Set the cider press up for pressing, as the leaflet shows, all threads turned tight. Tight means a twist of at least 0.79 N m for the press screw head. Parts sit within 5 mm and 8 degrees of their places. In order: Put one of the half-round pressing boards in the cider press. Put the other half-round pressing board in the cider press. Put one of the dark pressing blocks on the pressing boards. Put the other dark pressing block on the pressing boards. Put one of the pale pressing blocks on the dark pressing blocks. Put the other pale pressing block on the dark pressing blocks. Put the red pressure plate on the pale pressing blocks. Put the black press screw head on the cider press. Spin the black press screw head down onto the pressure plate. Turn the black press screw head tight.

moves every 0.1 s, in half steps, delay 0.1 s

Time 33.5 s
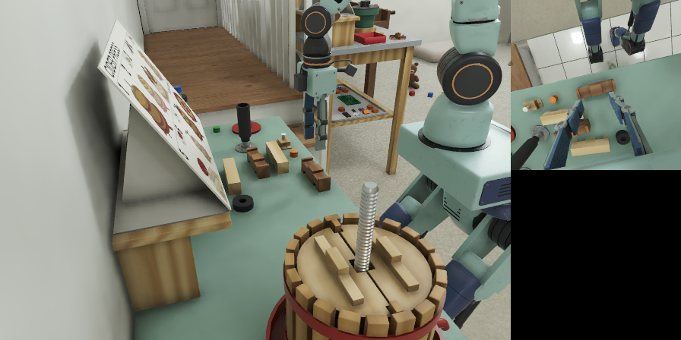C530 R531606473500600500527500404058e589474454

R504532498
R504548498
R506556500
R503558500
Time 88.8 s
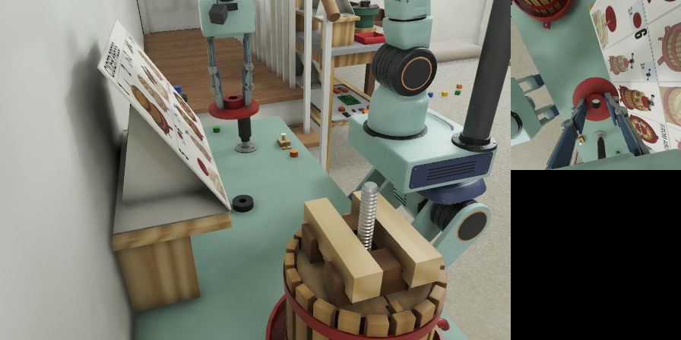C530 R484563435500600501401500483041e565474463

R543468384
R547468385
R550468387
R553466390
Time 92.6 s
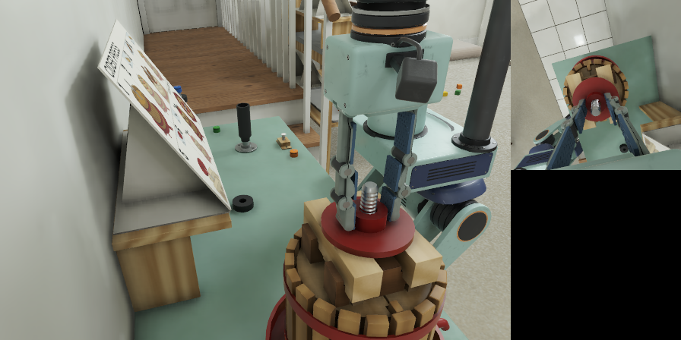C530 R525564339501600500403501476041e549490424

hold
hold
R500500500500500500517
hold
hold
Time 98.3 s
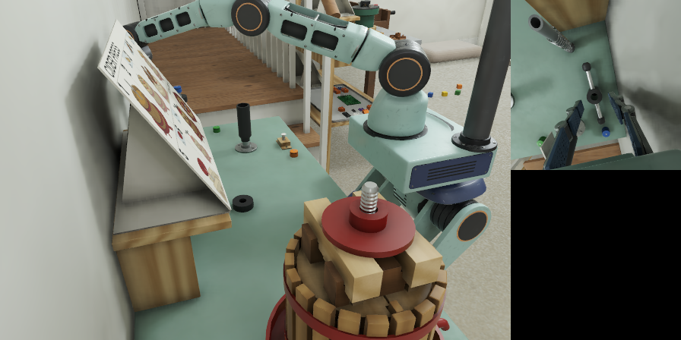C530 R415619521500600500404500473058e496532490

R503552500
R500538500
R500524500
R500512500
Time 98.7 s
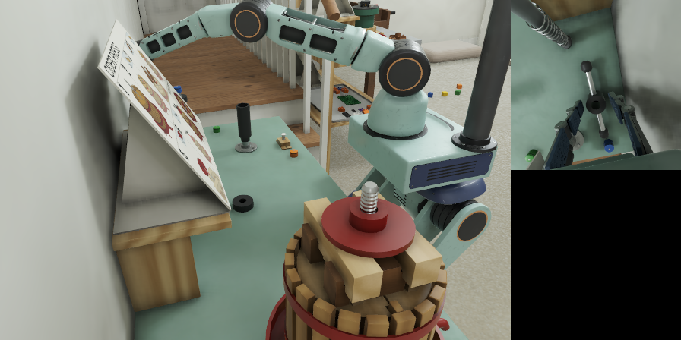C530 R416630521500600500404500472058e495536491

hold
hold
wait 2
R500500500500500500460
R500500500500500500460
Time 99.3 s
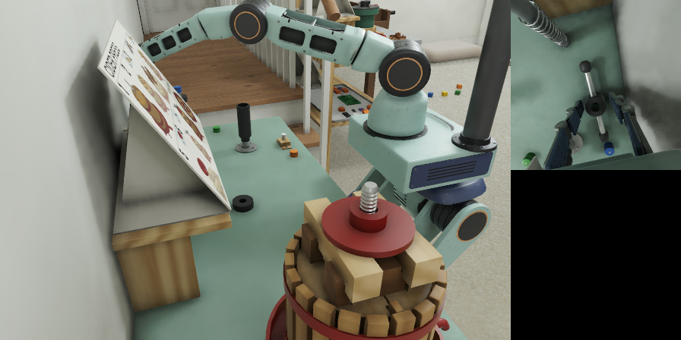C530 R416632521500600500404500472058e495537491

R500500500500500500460
R500500500500500500460
R498500499500500500460
hold
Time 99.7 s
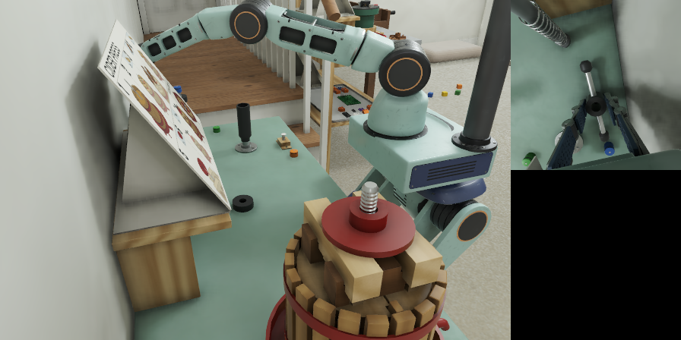C530 R416632521500600500404500472039e495537491

hold
hold
R500492500
R500478500
R507448501500496500500
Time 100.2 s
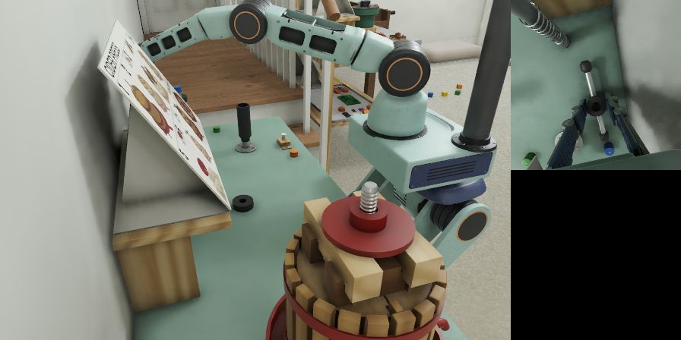C530 R416631521500600500404500472039e495537491

R520414501500488500500
R538392499500476500500
R561388494501464498500
R577392490501454498500
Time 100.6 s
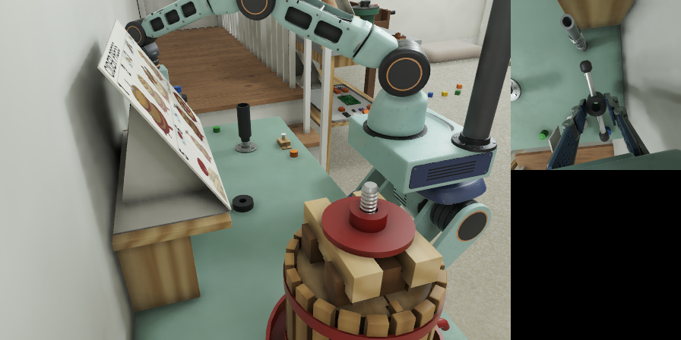C530 R422613521499600500409499459039e500524490

R588398487500450497500
R595406476500452497500
R597412465500454497500
R594418449500458497500
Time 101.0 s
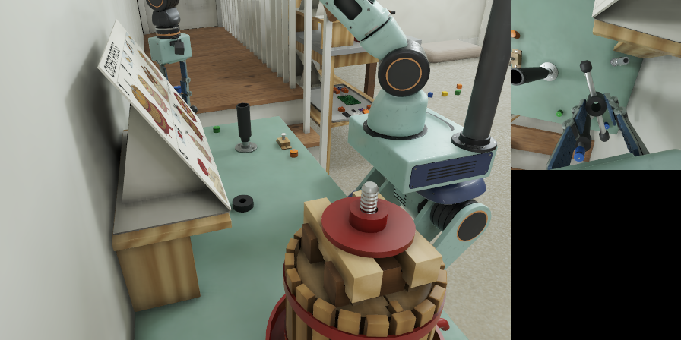C530 R441592517499600501429500429039e517499486

R589428434498466496500
R582438418498476496500
R577446405500482497500
R568454394498488499500
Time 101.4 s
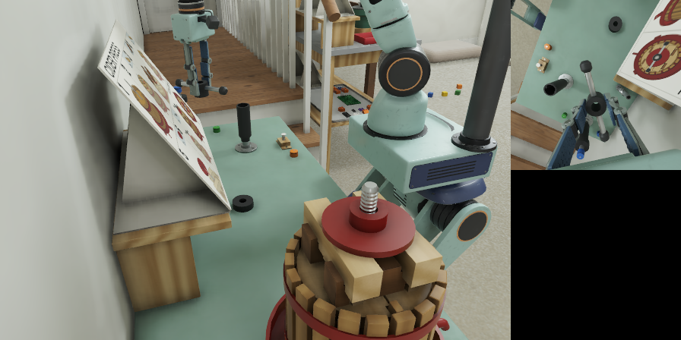C530 R460577501499600500448500415039e539482478

R558460387498492499500
R550466382500490497500
R545472378498488499500
R541474374497482497500
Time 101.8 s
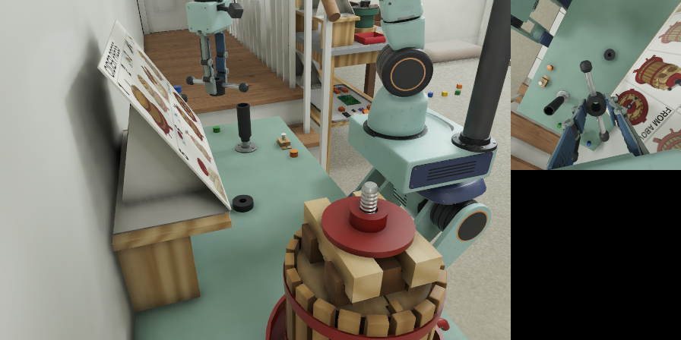C530 R472569476499600501455500411039e556476470

R535476371497474497500
R529478372498464499500
R529478369498454499500
R532476372500450500500
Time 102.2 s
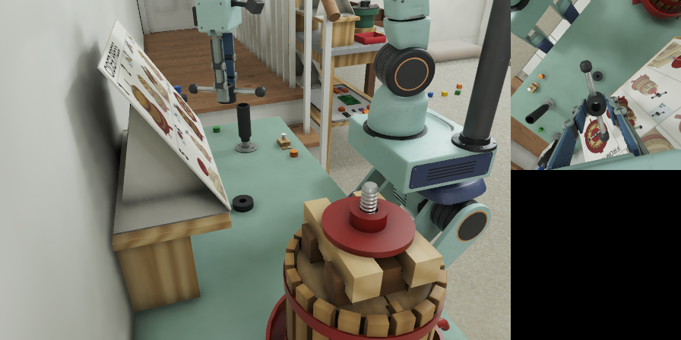C530 R480564449500600500477500403039e564474466

R536476373498450499500
R541476377498452499500
R545476378498454499500
R551474380497456500500
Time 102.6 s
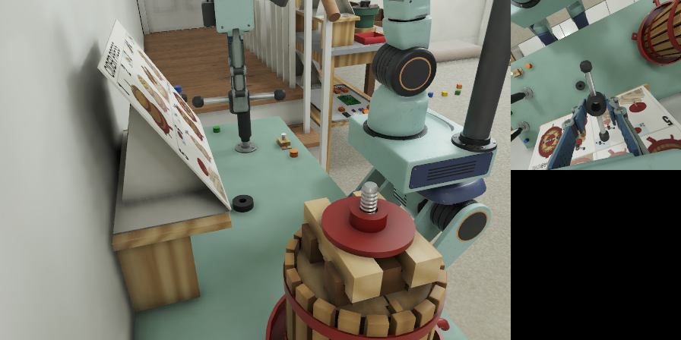C530 R488559421501600501514501401039e564474462

R557472382497458500500
R558472384498460499500
R558472384498462499500
R555470384498460499500
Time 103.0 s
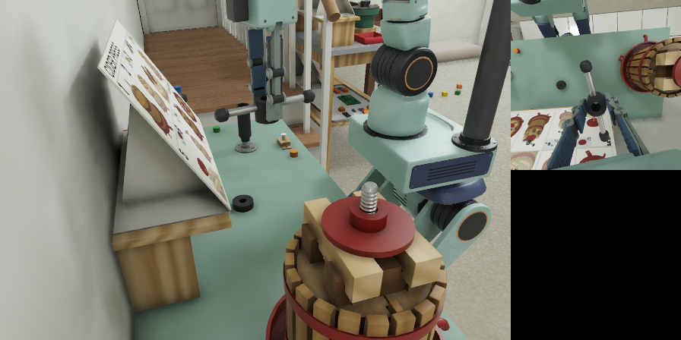C530 R501553395501600501545500411039e562475458

R555468381498458499500e456516462
R552470381499458502500
R550472382497456500500
R550478384498456499500
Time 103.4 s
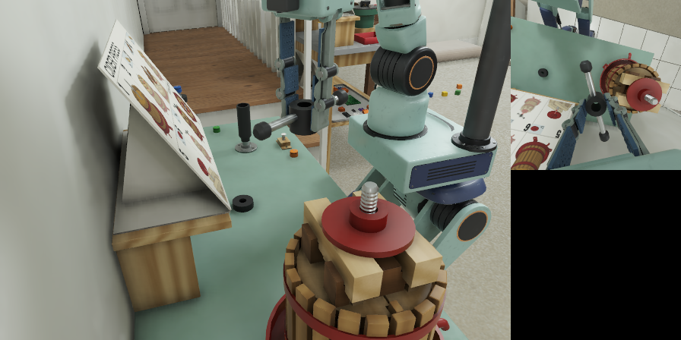C530 R513547369500600501571500429039e554478449

R546488389498462499500
R540498402497470500500
R533504423497478500500
R526506446497484500500
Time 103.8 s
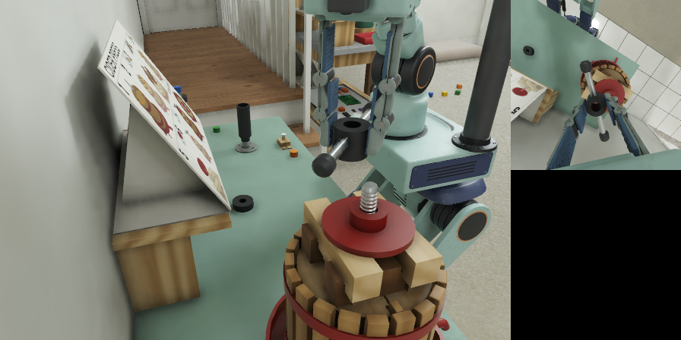C530 R522545346501600501587500451039e545487431

R516506466
R507502482500496500500
R502500494500498500500
hold
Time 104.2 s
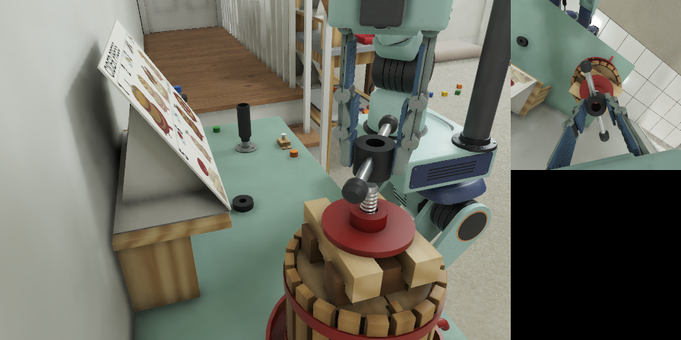C530 R525547339501600501590500456039e545491423

hold
hold
hold
R502506501
R502514501
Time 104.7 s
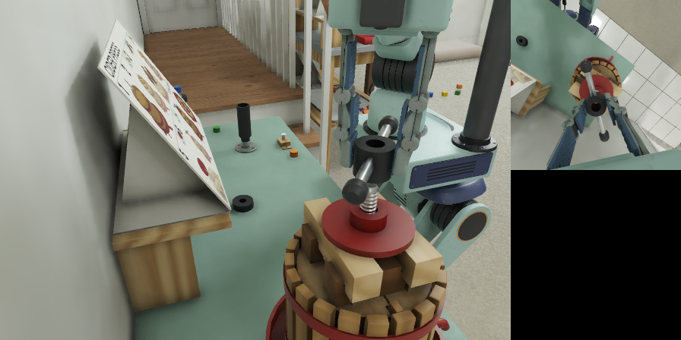C530 R525547340501600501590500456039e545491424

R500516500
R500514500
R500514500
R502512501500502500500
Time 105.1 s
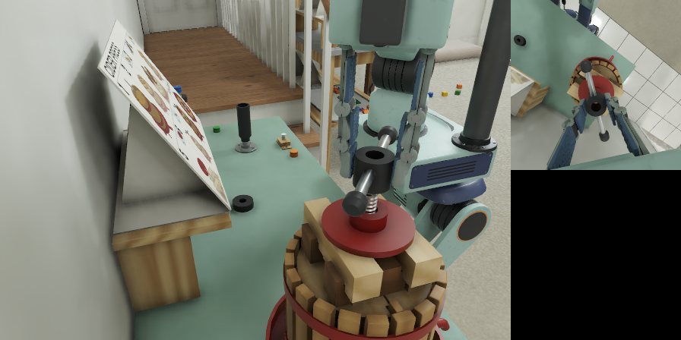C530 R525550340501600501590500456039e544491424

R502504501500514500500
R502502501500532500500
R502502501500560500500
R502502501498586499500
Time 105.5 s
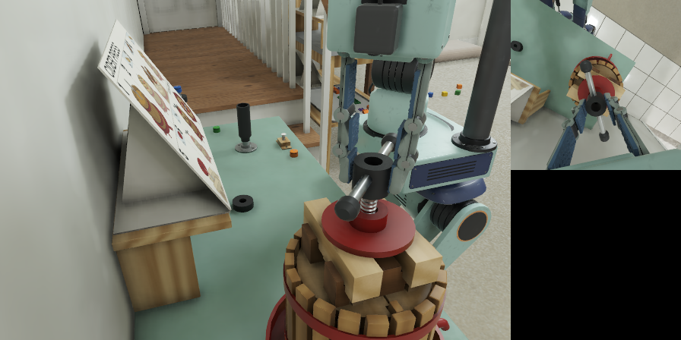C530 R525552340501600500584500446039e545491425

R502502501498602499500
R502502501498608499500
R502502501498610499500
R502500501498610499500
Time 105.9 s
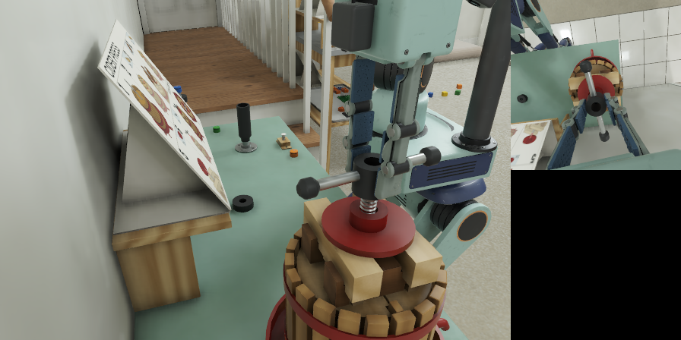C530 R525552340500600500527500404039e549489424

R502500501498610499500e510496501
R502500501497610500500
R502500501497602500500
R502500501497586500500
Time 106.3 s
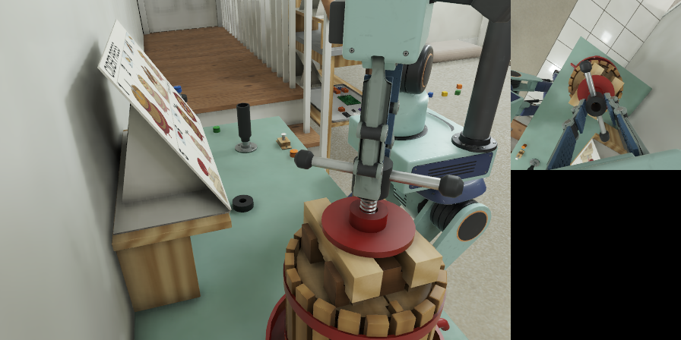C530 R525552339500600500446500416039e551489423

R502500501499552502500
R502500501499518502500
hold
hold
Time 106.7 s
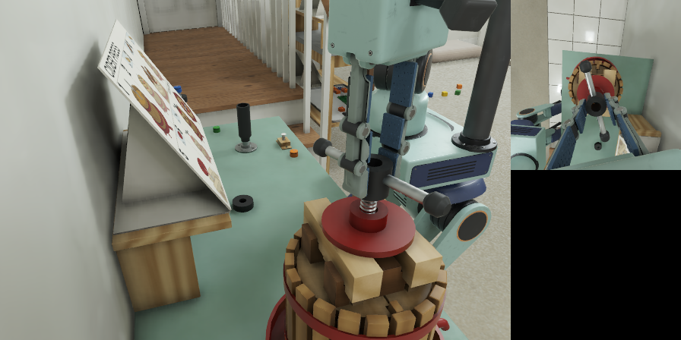C530 R525552339501600500417500444039e553488423

R502502501500500503515
hold
R502500501
hold
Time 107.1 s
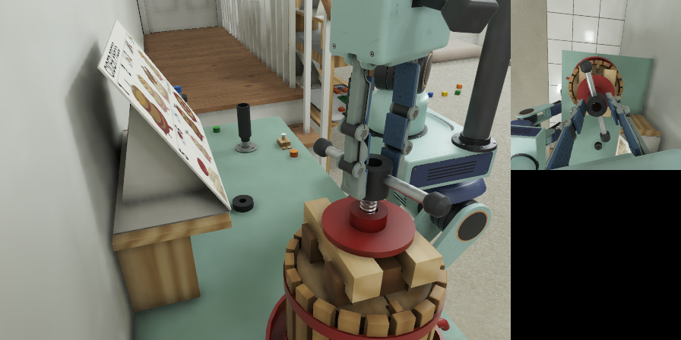C530 R525553339500600500417500444052e553488423

R500494500
R498484499
R496474499
R497464500501500498500
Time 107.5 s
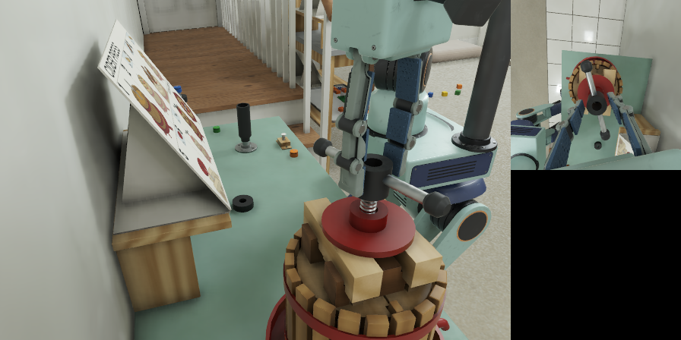C530 R525551339499600500417499444054e554488423

R500466500
R500476500
R500488500
hold
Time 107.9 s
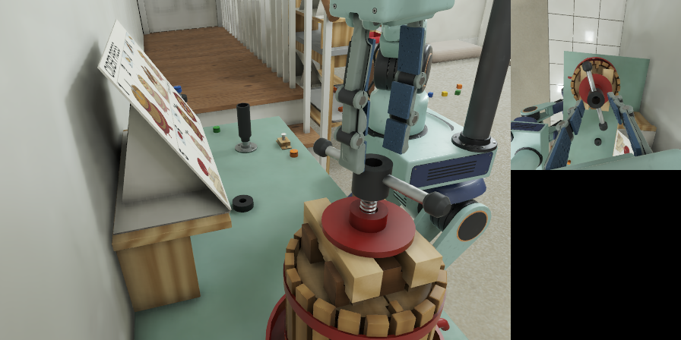C530 R525544339500600500417500444054e553489421

hold
R495500509500462500460
R491500519500424500460
R494500529500410500460
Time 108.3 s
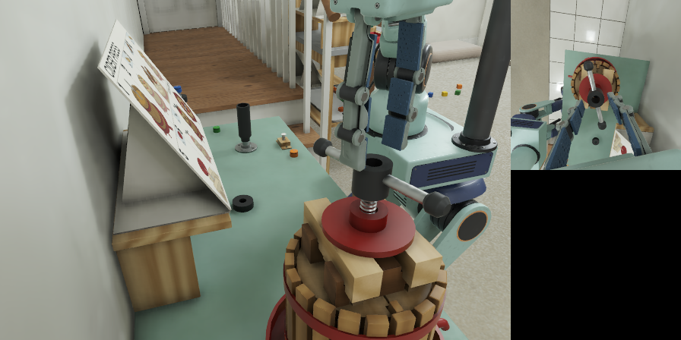C530 R525544340500600500424500435053e553489422

R497502534500408500460
R503502537502408501468
R509502532502408501500
R517500523502408501500
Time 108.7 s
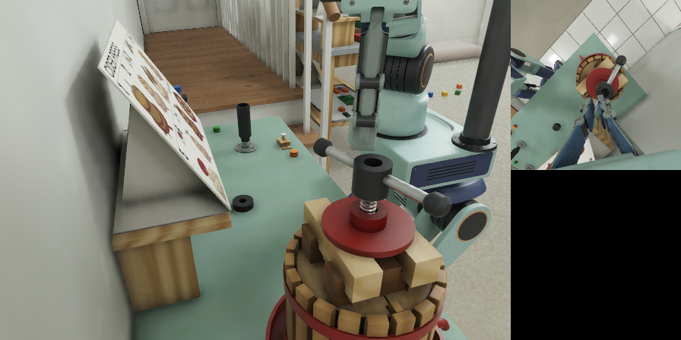C530 R524544347500600500484500401003e552485430

R522504514503408500500
R535518496503410500500e493498508
R547534477501408498500e490506494
R544538459500408500500e484518473
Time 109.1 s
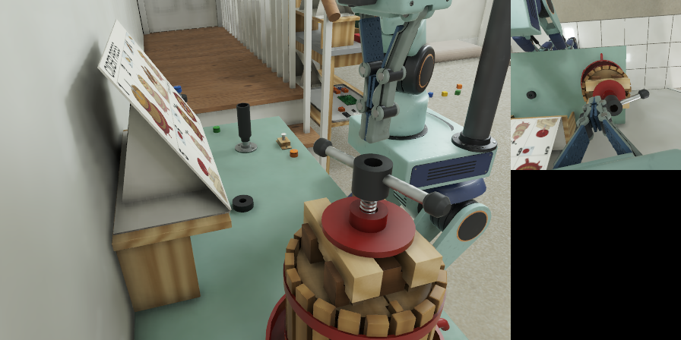C530 R529546350500600500551500414000e553483434

R533530444500414500500
R511518435500448500500
R489510433500482500500
R469504438
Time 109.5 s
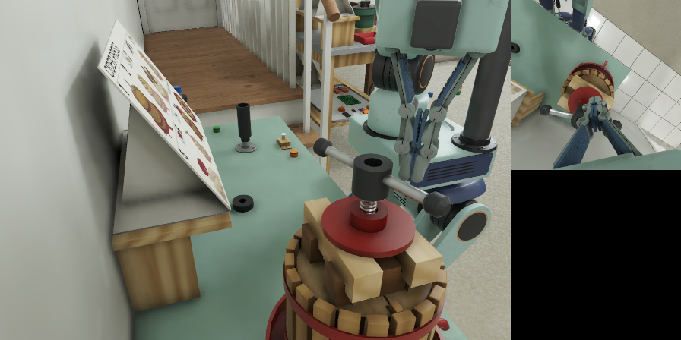C530 R536552339500600500590500456000e549489425

R451502452
R431502472
R425502495
R428502522
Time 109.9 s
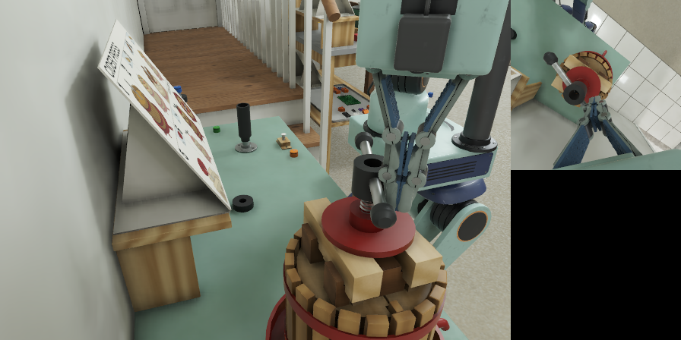C530 R527553328501600501591500457000e545500412

R438502541
R455500561
R480500572
R508500573
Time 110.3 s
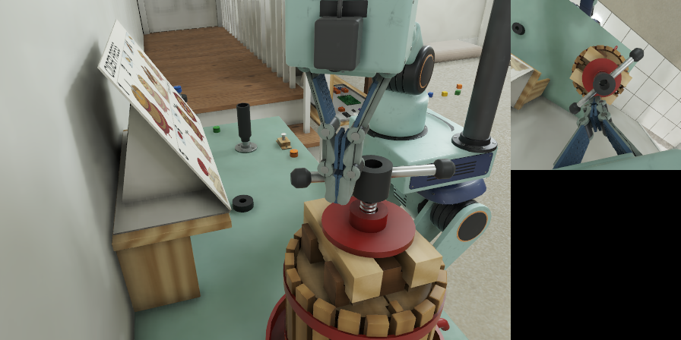C530 R514553336500600500590500457000e540497419

R530500569
R551500554503500500500
R566498534
R574500506
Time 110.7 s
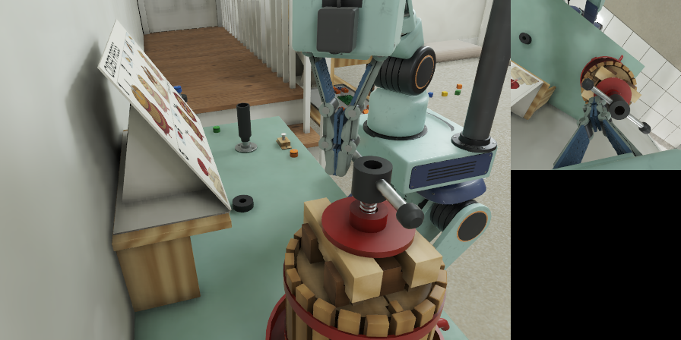C530 R519553349500600499590500457000e545486434

R573500483
R562502459
R548502441
R522504429
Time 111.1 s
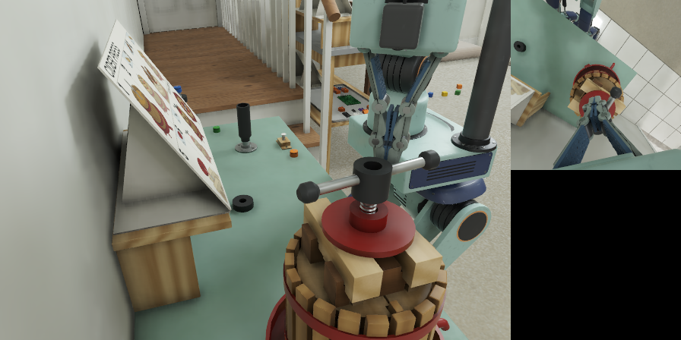C530 R533553347499600500590501457000e550485433

R496504428
R471502435
R451502447
R434502469
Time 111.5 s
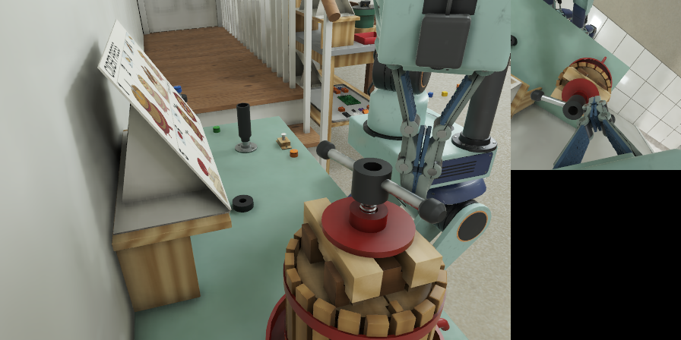C530 R534554332500600501590500457000e547494418

R427504492
R428502519
R435502539
R453502560e479464561
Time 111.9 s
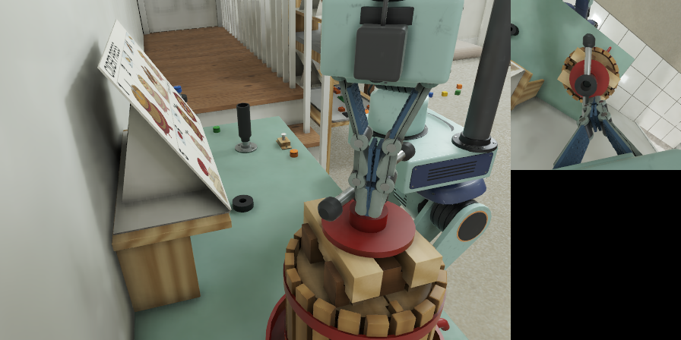C530 R520554330501600500590499457000e542500413

R477500573
R504500575
R529500567
R551500554
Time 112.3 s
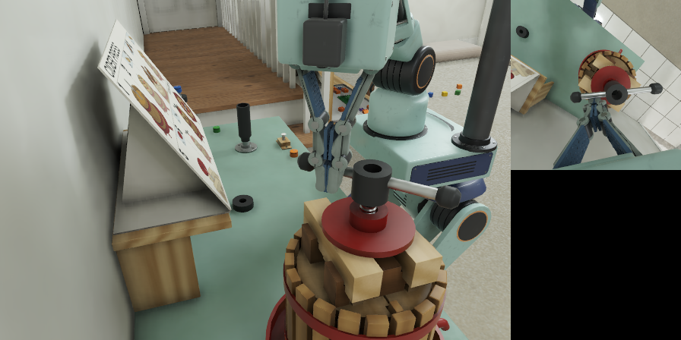C530 R515555343500600499590500457000e541491427

R565500535
R571500506
R571500482
R562502459
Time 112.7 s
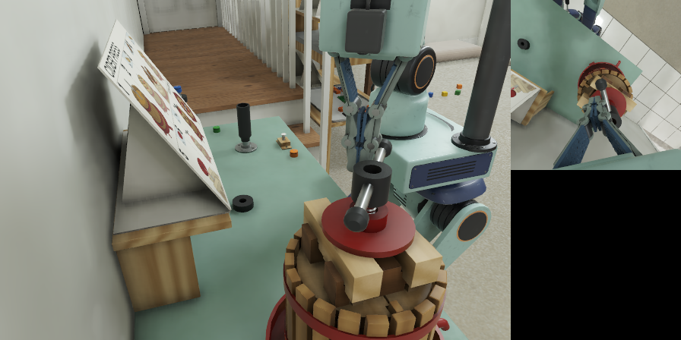C530 R526554351499600499590500457000e548484436

R551502441
R523502430
R498504426
R471504435
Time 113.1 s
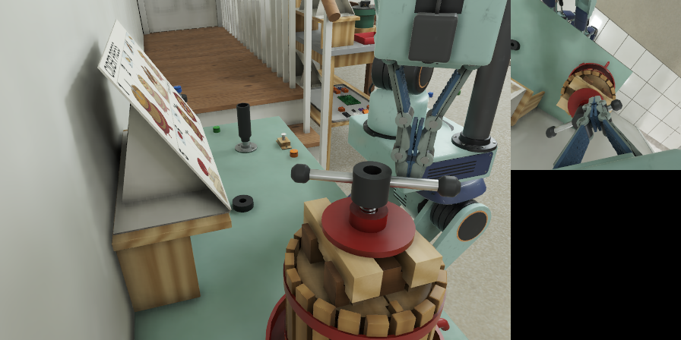C530 R536555340500600501590501457000e548488426

R452502445
R434502466
R425504488
R427502517
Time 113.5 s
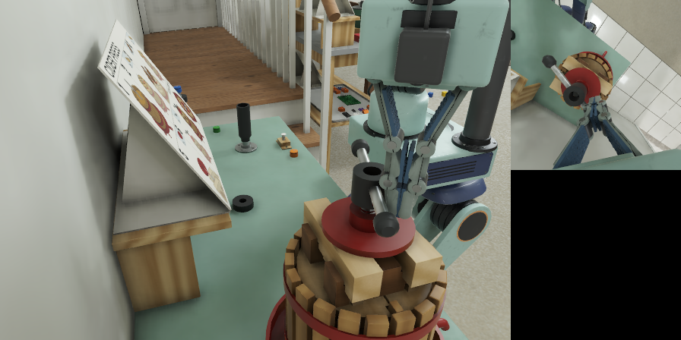C530 R527555329501600501590500457000e544499413

R436504540
R452502559
R475500568
R504500572e507450575
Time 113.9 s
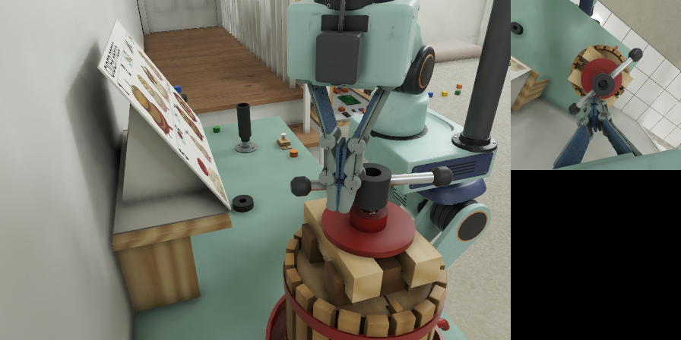C530 R515556335501600500590499457000e539497419

R520500565
R519500545
hold
hold
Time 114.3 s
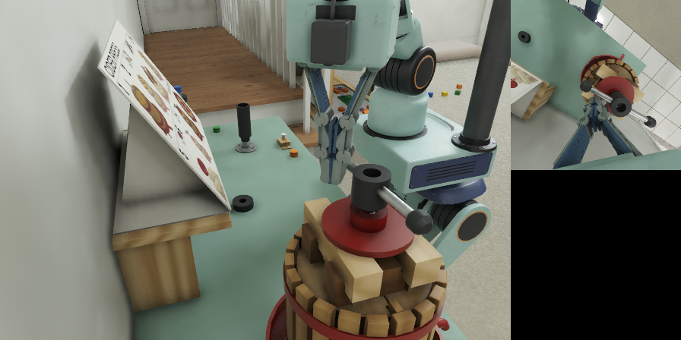C530 R517556348500600499590500457000e542488433

hold
hold
hold
R501498498
hold
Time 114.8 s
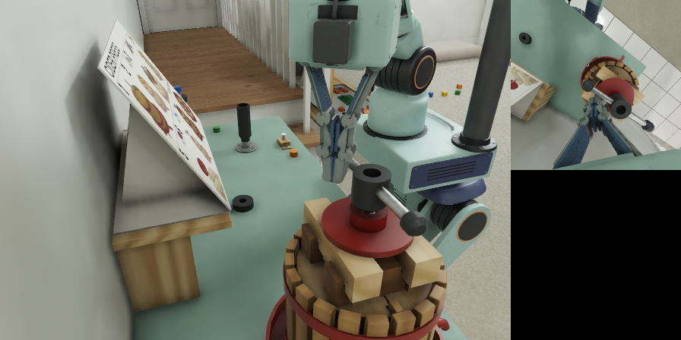C530 R517556348500600500590500457000e542488433

hold
hold
R531500511
R560500520
R576500510
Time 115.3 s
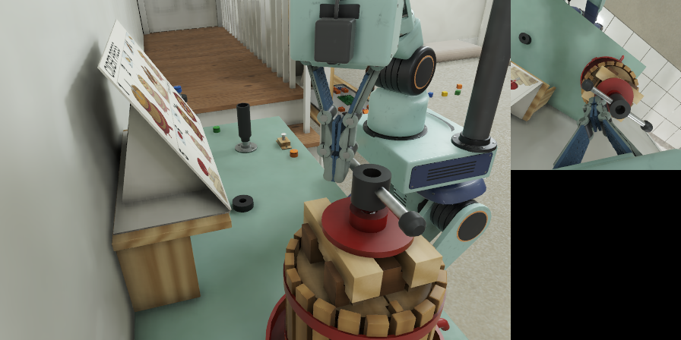C530 R519556349500600500590500457000e543487433

R571500488
R559504459
R551504441
R525502432
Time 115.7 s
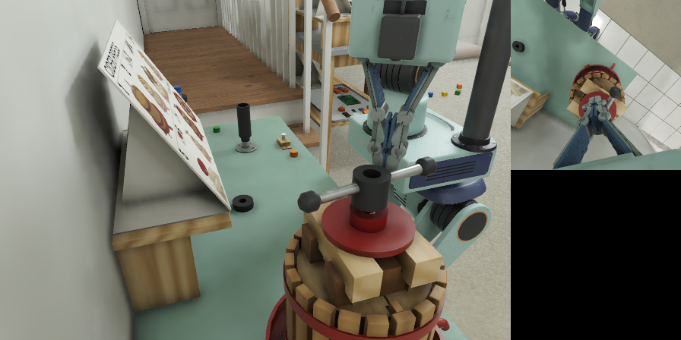C530 R533556347499600500590500457000e548485433

R499502428
R471504433
R452504442
R435502465
